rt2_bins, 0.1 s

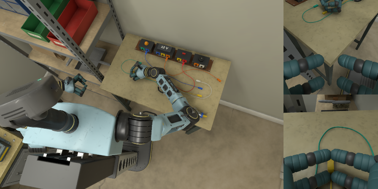R 468 -80 17, 26 81 -52, 95 -31 0, 0, tips 19 -6 109, 19 7 109, -19 8 109, -19 -8 109. L 319 165 92, 34 -74 -57, -91 -42 0, 17, tips 19 17 109, 19 -17 109, -19 -17 109, -19 17 109. Base. Camera 17 -329 983, 29 16 -94, 13 -98 -13

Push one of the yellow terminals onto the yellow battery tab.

0 130 125 134 128 128 114 255 128 128 128 128 128 128 128 128 128 128 128 128 128 128 128 128 128 128 215 128 128 128 128 128 128 128 128 128 128 128 128 128 128 128
